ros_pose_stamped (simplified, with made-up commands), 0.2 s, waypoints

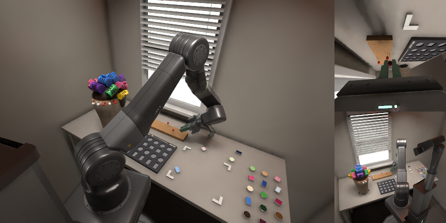R 505 -196 86, 13 71 -70, -99 15 -2, 10. Base. Camera -204 -259 672, 81 18 -56, 26 -96 6
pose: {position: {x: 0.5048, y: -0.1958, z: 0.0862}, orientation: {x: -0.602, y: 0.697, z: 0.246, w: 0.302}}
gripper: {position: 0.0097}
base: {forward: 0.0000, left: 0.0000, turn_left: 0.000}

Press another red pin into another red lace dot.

pose: {position: {x: 0.4240, y: -0.1215, z: 0.1612}, orientation: {x: -0.733, y: 0.621, z: 0.140, w: 0.240}}
gripper: {position: 0.0000}
base: {forward: 0.0000, left: 0.0001, turn_left: 0.000}
